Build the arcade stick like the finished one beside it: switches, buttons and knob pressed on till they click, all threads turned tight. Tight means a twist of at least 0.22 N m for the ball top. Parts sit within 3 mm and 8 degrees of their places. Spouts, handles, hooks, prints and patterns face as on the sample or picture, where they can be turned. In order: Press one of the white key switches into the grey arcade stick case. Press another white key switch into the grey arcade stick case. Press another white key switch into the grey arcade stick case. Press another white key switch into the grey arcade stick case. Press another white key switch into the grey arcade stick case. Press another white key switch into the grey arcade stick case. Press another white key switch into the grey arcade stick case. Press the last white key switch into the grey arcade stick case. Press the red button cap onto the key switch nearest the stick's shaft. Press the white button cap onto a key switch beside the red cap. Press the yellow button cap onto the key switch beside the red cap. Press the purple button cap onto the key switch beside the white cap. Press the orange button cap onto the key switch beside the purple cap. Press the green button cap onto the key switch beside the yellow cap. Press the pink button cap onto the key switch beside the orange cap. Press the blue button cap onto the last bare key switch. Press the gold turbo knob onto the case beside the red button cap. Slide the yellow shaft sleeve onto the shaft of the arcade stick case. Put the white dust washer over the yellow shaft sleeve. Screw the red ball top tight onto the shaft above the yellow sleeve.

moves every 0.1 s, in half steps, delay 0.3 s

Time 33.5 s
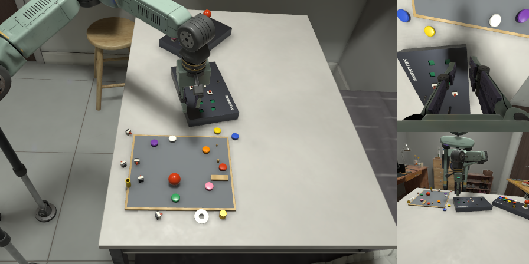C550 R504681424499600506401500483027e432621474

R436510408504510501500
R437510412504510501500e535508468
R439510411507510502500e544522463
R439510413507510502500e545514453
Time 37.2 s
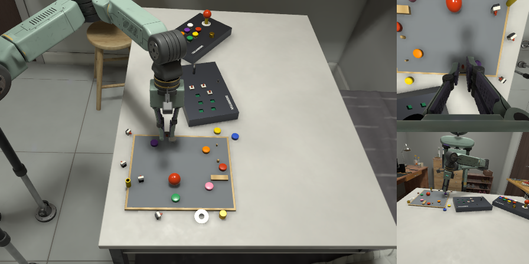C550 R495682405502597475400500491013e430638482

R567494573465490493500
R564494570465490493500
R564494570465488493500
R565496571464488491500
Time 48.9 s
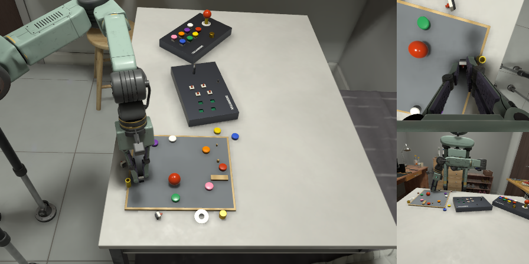C550 R476691373507597475404500472014e439635473

hold
R500492500
R500480500
R503460503502500499500
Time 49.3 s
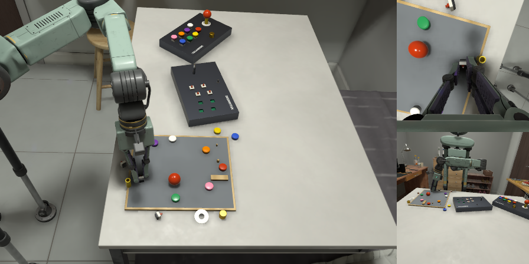C550 R476691373507596475404500472013e439635473

R509450512504502501500
R524458529514506505500
R541470545522510506500
R553484558529514507500
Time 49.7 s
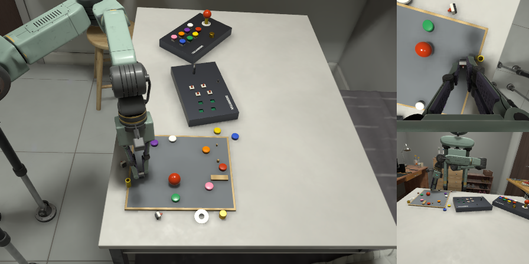C550 R477684374507597476404500473013e439631472

R559492565533514508500
R563498572537516507500
R563498570536516505500
R563498570536516503500
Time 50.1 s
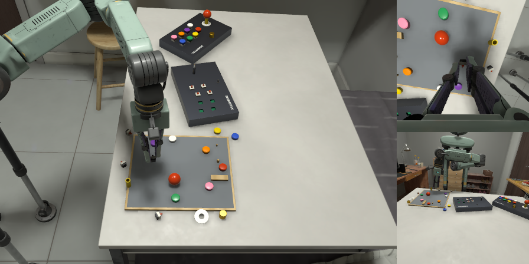C550 R487680385501600494402500481013e441625467

R563496570536516503500
R564498574537516500500
R561498573537516500500
R561500573537516498500
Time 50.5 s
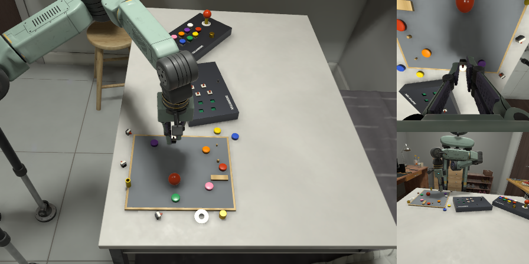C550 R500679400498598519400499492013e445621459

R561500573537516498500
R564500574538516496500
R561500573536516496500
R561500573536518494500
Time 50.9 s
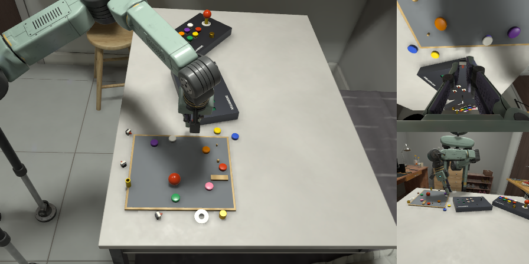C550 R513679415501590543400499503013e449618452

R559502573536518494500
R556504568535516492500
R552510563533514493500
R539520545523512494500
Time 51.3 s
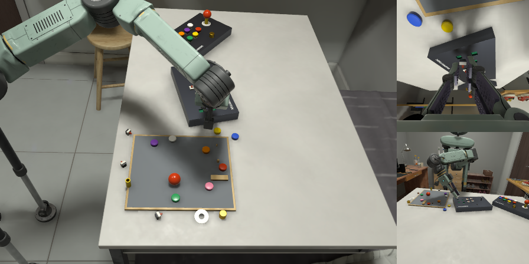C550 R525679430509577564401500515013e451618448

R524526529514508496500
R512522513
R505516505502502499513
hold
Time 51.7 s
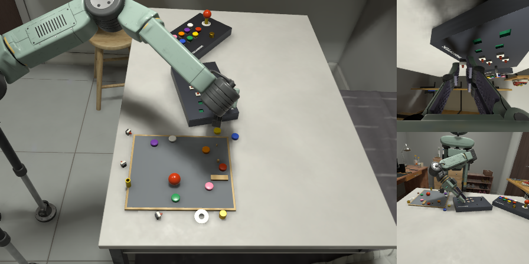C550 R533682439517564575402500522013e453620446

R500504500
hold
hold
hold
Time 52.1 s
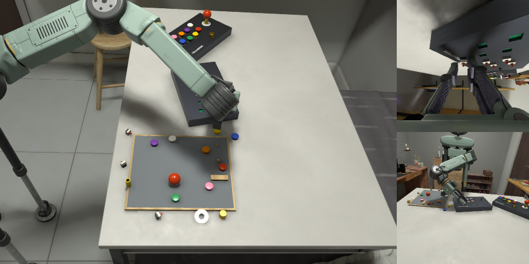C550 R534684440517563575403500523027e453621446

R500500500496500501500
R500500500490500501500
R500500500480500503500
R500498500471500506500
R501498502465500508500
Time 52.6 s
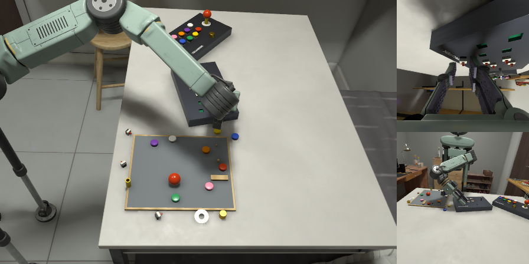C550 R534684440517566573403500523027e453621447

R501498502463500508500
R501498502463500508500
R501498502463502508500
R501500504463502508500
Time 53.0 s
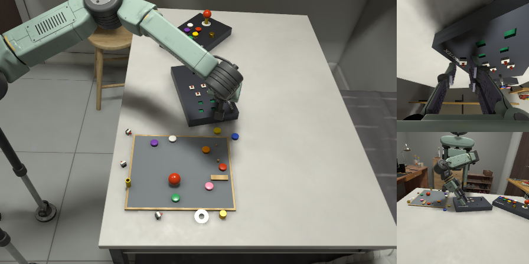C550 R534683440513582556403500523026e450621453

R501500504461500509500
R501500502461500510500
R501500502463500510500
R501502502465500508500
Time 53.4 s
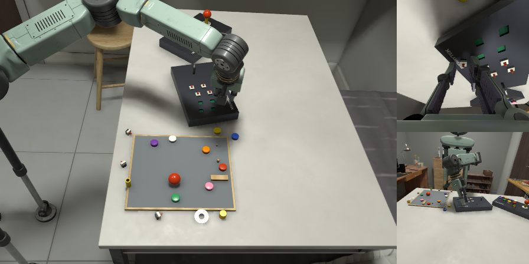C550 R534683441508594532403501523027e447624459

R501502504467500507500
R501502502474500505500
R500502500485500504500
R500500500492500502500
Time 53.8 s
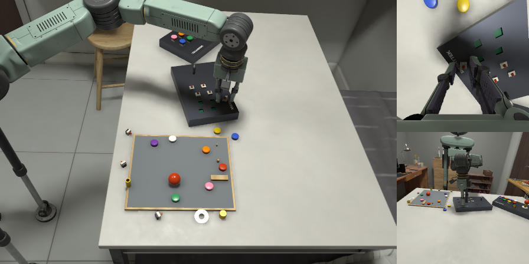C550 R534683441502600507403500523026e447629462

R500500500498500501500
hold
hold
R501504502500502500500
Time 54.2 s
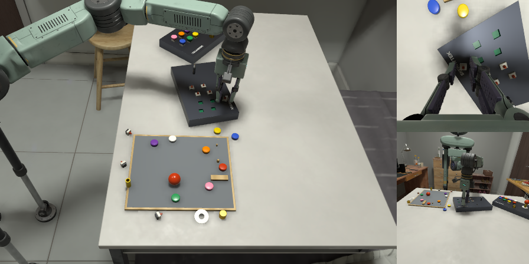C550 R534683441500600499403500523026e447631463

R501508504500504500481
R501508504
R501506502
hold
hold
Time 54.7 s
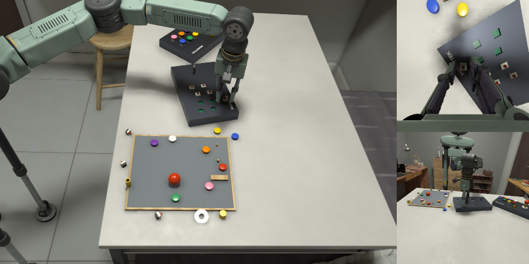C550 R534684442500600500403500525023e447632463

hold
hold
R498494499500498500500
R496488499500496500500
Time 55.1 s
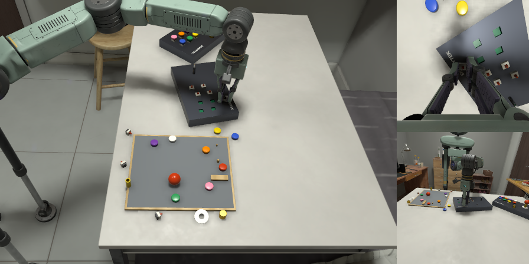C550 R534685442500600500403500525014e447632463

R491482498500488500500
R487480497500478500500
R481484497500470500500
R477488498500466500500
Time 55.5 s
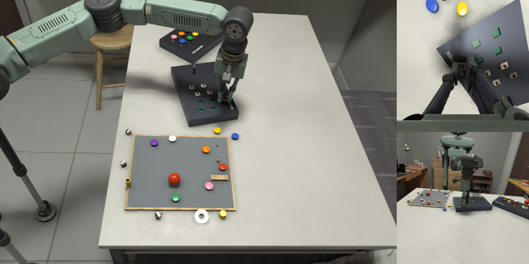C550 R534683442500600500403500523013e446631464

R476496496498464501500
R476498496499462502500
R477500498501466502500
R479502499500470500500
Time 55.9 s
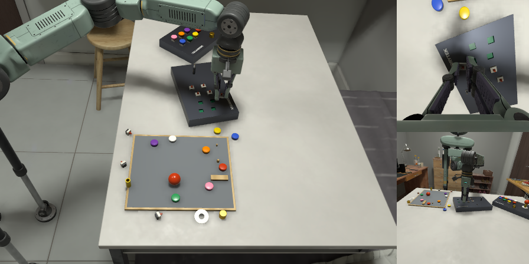C550 R530680441501600500400501501013e442628467

R485504498500478500500
R491504498500486500500
R498504499500494500500
R500502500
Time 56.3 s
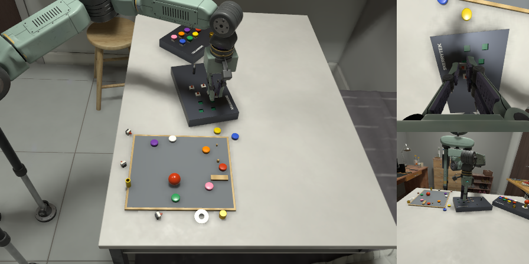C550 R525680441500600500403500478013e439627470

hold
hold
R501508502
R502518506
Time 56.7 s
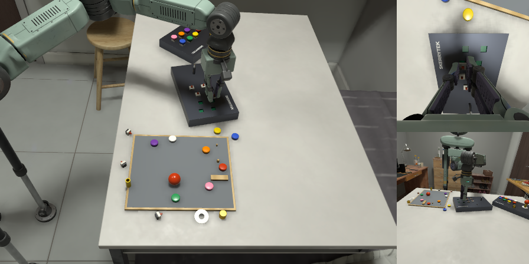C550 R525681441500600500404500473013e439627470

R502522506
R501518502
R500510500
hold
hold
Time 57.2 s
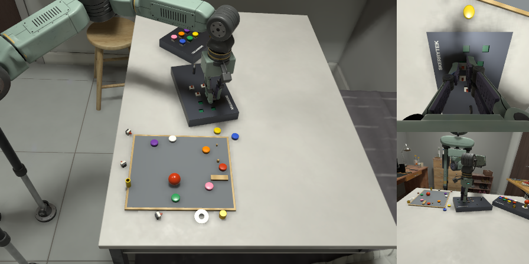C550 R525684441500600500404500473013e439629471

hold
R500506500
R500514500
R500518500
R500522500
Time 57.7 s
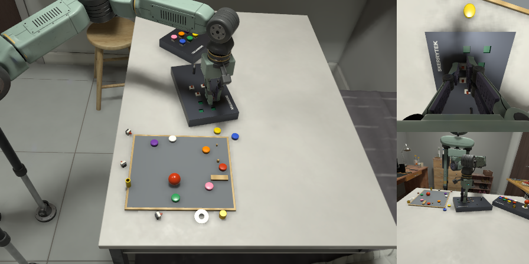C550 R525685441500600500404500473013e439629471

R500528500
R500532500
R500534500
hold
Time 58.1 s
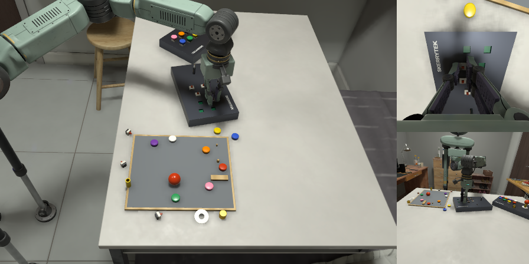C550 R525686441501600500404501473013e439629471

hold
R500518500
R500504500499500502510
R500500500499500502508
hold
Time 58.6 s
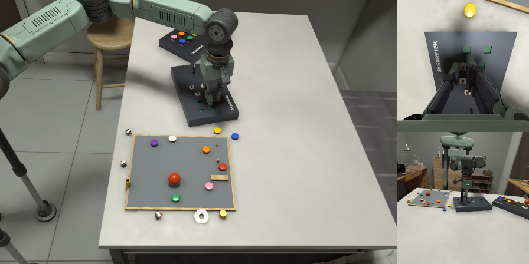C550 R525686441501600500404501473013e439629471

hold
hold
hold
R500490500
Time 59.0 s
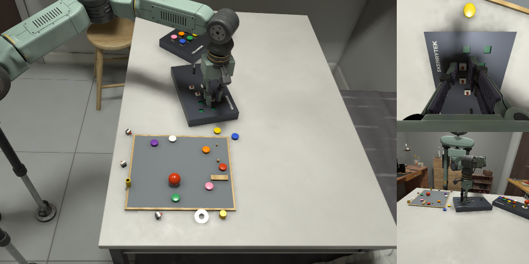C550 R525686441500600499404500473022e439629471

R495480497500498500505
R480472489500492500500
R459472480500484500500e478482516
R434482464500474500500e460482529
R415498453500466500500
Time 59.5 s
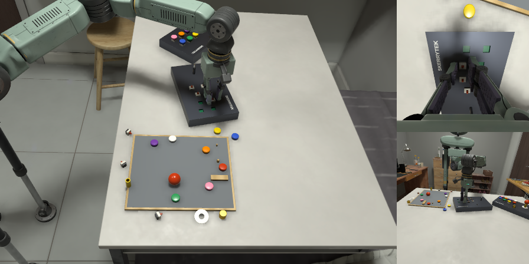C550 R524683441500600499404500472023e438627471

R402508446500462500500
R396512445501460502500
R396516445499460502500
R398518445499460502500e464510528
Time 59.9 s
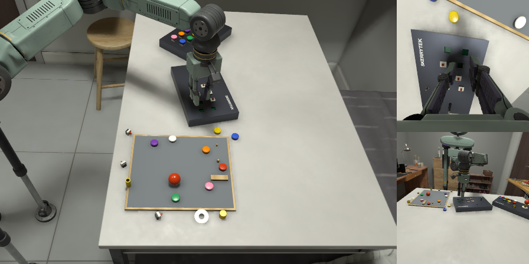C550 R510681433501600500411501454027e429623478

R398516445499460502500e470516527
R400516446499460502500
R403516448499462502500
R410516450498464501500e482500509
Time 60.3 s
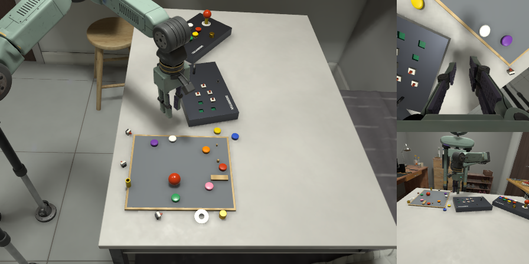C550 R486684421501600500430501429027e421623484

R432512463498472501500e493522512
R456508477499482502500e500522508
R478504489e502510501
hold
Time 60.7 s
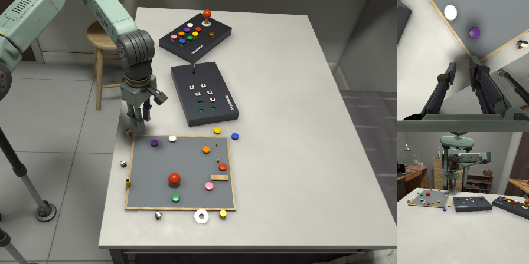C550 R468687411501600500449501414027e416622486

R499498498500500500500
hold
hold
hold
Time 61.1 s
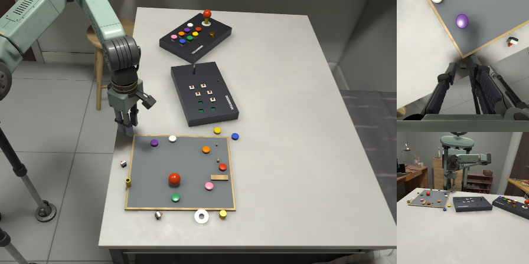C550 R465688410500600500453500412027e416623486

R500506500500502500500
R500512500500506500500
R500516500500510500500
R500518500500510500500
R500518500
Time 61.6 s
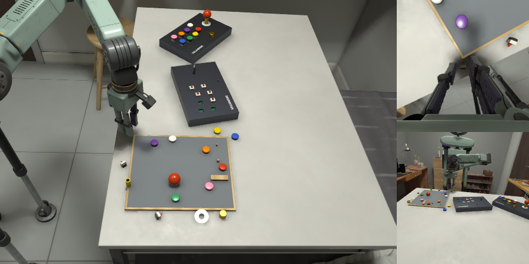C550 R465688410500600500452500412027e417624486

R500512500500502500481
R500508500
hold
hold
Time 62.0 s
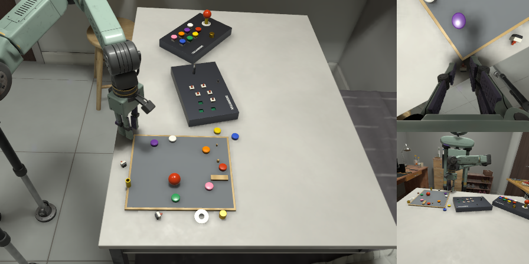C550 R465692410500600500447500415027e417626487

hold
hold
hold
R502492499
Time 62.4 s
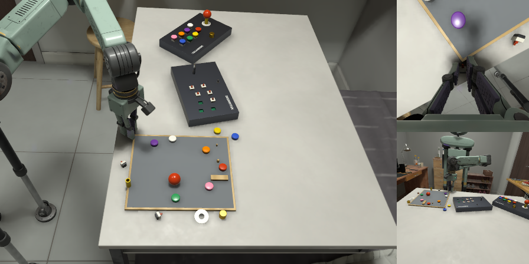C550 R465692410500600500447500415014e417626487

R505480503498500499500
R519470507494496493500
R533468516492492486500
R552474523487488476500
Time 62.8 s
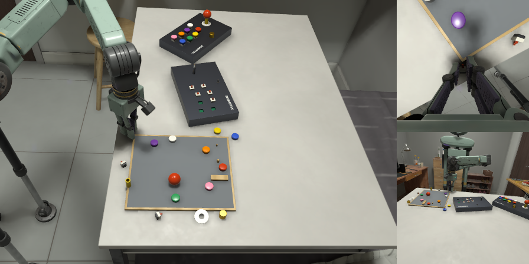C550 R465691410500600500447500415013e417625487

R565480526484486471500
R572484528483484467500
R572484530484484465500
R570484531486484464500
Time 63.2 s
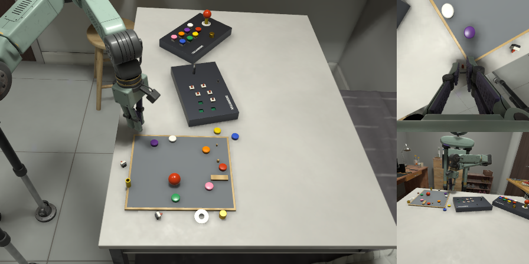C550 R473685413512599493452500412013e410627491

R572484530486484464500
R572488528489484466500
R572490530489484466500
R574488528490484463500
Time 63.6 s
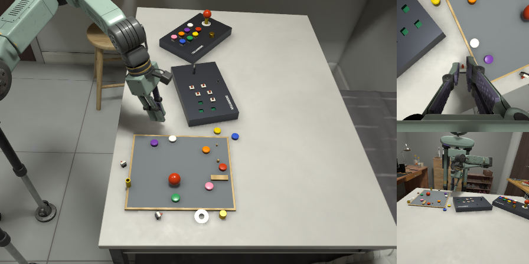C550 R488682419537592485463500407013e404633495

R574488528490484463500
R571490526492484463500
R574490528492484463500
R573490526494484462500
